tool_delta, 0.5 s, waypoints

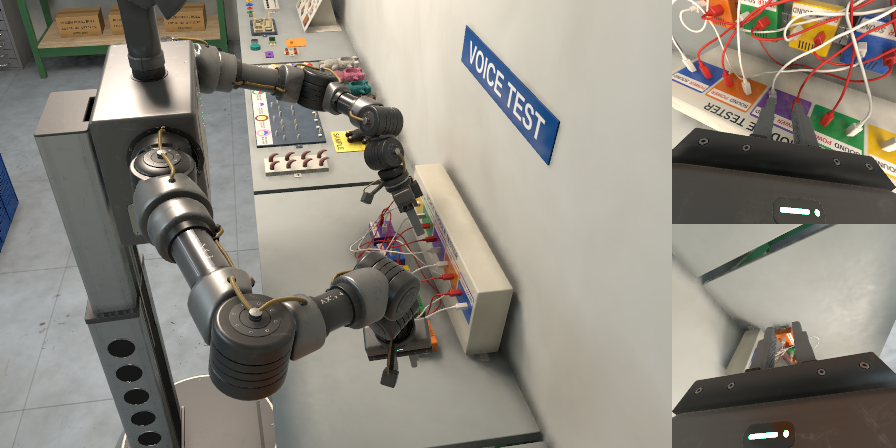R 129 875 736, 20 94 28, -98 21 0, 24. L 209 918 1194, 44 85 -28, -1 32 95, 24. Base. Camera 1086, 0 60 80, 100 0 0

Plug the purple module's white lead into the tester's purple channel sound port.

R499501499500500500500 L568601417505514579500 B500500500
